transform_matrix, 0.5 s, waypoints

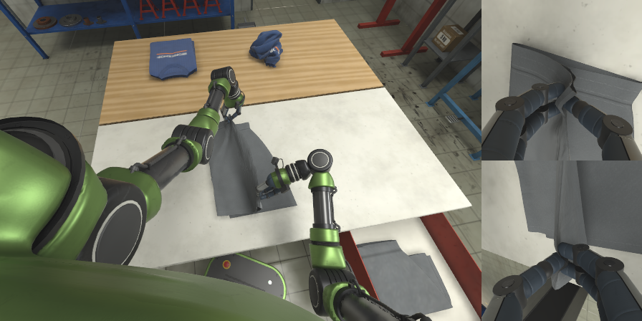R 384 51 929, -29 43 -86, 47 -72 -51, 0, tips 0 -5 145, 12 3 148, -12 4 147. L 709 308 886, -15 21 -97, 60 -76 -26, 0, tips 0 7 146, 12 -5 147, -12 -5 147. Base. Head 20 60. Camera 97 24 1664, 46 17 -87, 34 -94 0
right matrix: 0.833 0.474 -0.286 0.384 0.553 -0.716 0.425 0.051 -0.003 -0.513 -0.859 0.929; gripper: 0.000; thumb: 0.000 -0.005 0.145; index: 0.012 0.003 0.148; middle: -0.012 0.004 0.147
left matrix: 0.786 0.599 -0.155 0.709 0.618 -0.758 0.206 0.308 0.006 -0.258 -0.966 0.886; gripper: 0.000; thumb: 0.000 0.007 0.146; index: 0.012 -0.005 0.147; middle: -0.012 -0.005 0.147
base: 0.000 0.000 0.000
head: 0.351 1.050

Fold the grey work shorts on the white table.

right matrix: 0.837 0.480 -0.262 0.409 0.547 -0.730 0.410 0.011 0.005 -0.487 -0.873 0.886; thumb: 0.000 0.027 0.123; index: 0.012 -0.024 0.131; middle: -0.012 -0.021 0.132
left matrix: 0.775 0.618 -0.135 0.728 0.632 -0.745 0.214 0.279 0.031 -0.251 -0.968 0.861; thumb: 0.000 -0.026 0.123; index: 0.012 0.020 0.132; middle: -0.012 0.021 0.132
